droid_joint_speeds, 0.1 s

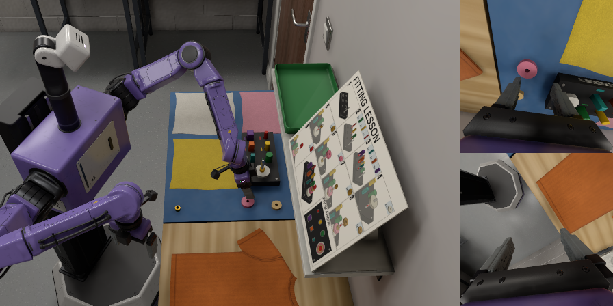R joints 153 58 52 120 88 112 -74, 390 -230 251, -1 0 -100, 100 0 -1, 94. L joints 128 30 36 101 -62 -62 99, 561 212 57, 25 12 -96, -42 91 0, 61. Torso joints 654. Base. Camera 851 -734 1367, -24 61 -75, 93 38 2

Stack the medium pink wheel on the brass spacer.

[0.00, 0.00, 0.01, 0.01, 0.00, 0.00, 0.01, 0.00, -0.21, -0.19, 0.01, -0.14, -0.10, 0.14, 0.10, 0.35, 0.000, 0.000, 0.000, 0.00]
